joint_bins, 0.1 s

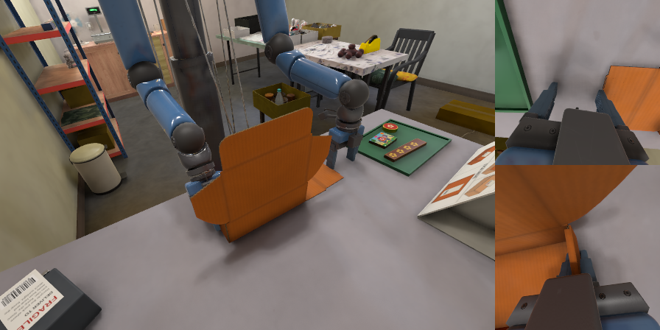R joints -4 -5 87 -3 -50 6, 514 -197 28, 54 -1 -84, -2 -100 0, 15. L joints 4 11 73 0 -84 -8, 492 244 12, 0 0 -100, -7 -100 0, 75. Torso joints 792. Base. Camera 891 -289 495, -71 34 -61, 49 87 -9

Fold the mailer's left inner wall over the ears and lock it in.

128 128 128 128 128 128 36 127 127 131 128 128 129 206 128 128 128 128
